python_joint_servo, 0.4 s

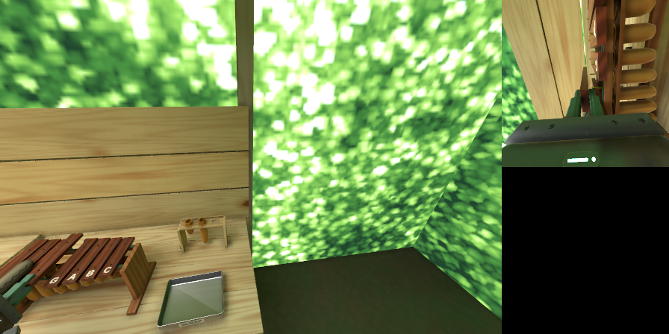R joints 4 60 98 -117 79 70, 650 -204 242, 43 -91 0, 0 0 -100, 14. Torso joints 492. Base. Camera -140 -89 808, 27 -87 -41, -96 -30 0
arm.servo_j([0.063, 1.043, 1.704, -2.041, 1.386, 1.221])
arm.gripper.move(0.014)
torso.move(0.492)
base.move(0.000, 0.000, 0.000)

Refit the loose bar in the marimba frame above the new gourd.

arm.servo_j([0.065, 1.049, 1.703, -2.045, 1.391, 1.227])
arm.gripper.move(0.000)
